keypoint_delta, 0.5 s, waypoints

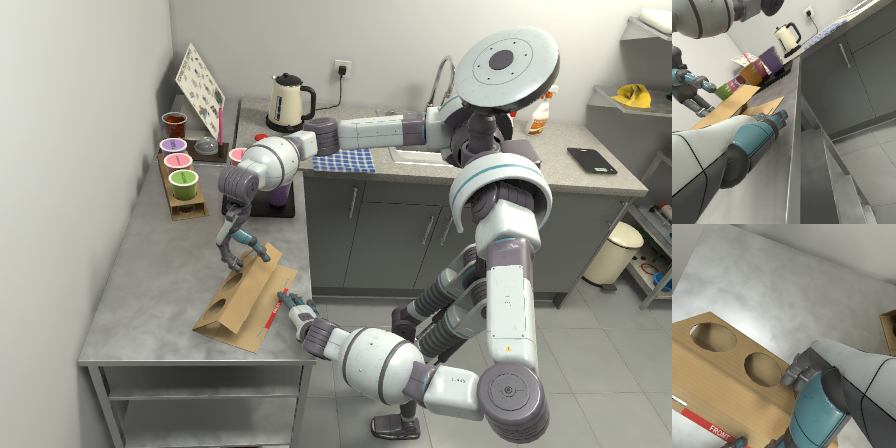R -116 979 984, 60 78 -17, -75 62 21, 87, tips 21 4 153, 30 110 155, 6 112 154. L 47 1117 835, -10 98 16, 41 18 -89, 37, tips 72 -128 92, 38 -177 119, 7 -193 121. Base. Camera 1978, 9 63 77, 99 -14 0

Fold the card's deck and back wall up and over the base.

R531507490487519503485501505t500501500i500500500m500498500 L495491506496498515504498501t500500500i500502502m498515517 B500500500
